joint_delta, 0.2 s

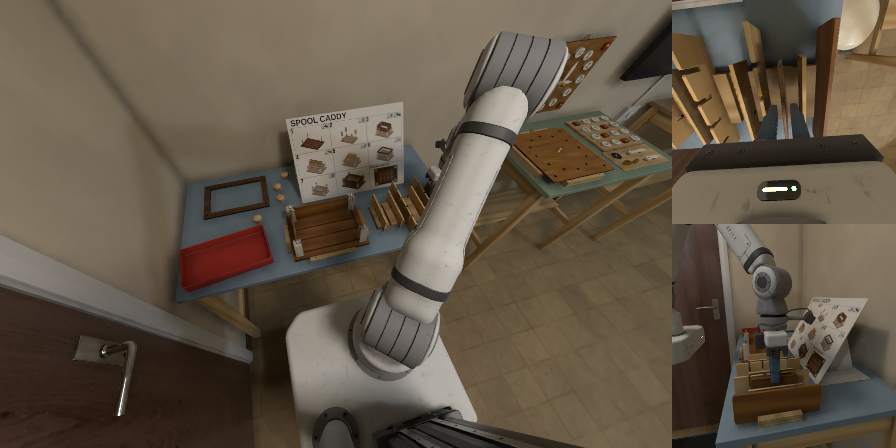R joints 42 40 102 0 39 -42, 463 -362 80, -1 0 -100, 0 -100 0, 17. Torso joints 538. Base. Camera -8 132 738, 54 -15 -83, -26 -97 0

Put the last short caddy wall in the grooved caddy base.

R500515502500482500500 B500500500
